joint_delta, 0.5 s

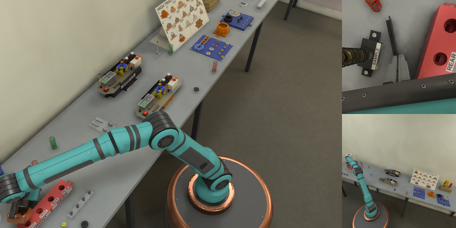R joints -36 29 70 -20 92 -60, 787 428 881, 4 -39 -92, -99 -12 0, 1. Camera 201 1031 2125, 8 -68 -73, -98 -17 6

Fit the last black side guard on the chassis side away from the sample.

R501494456498547482501
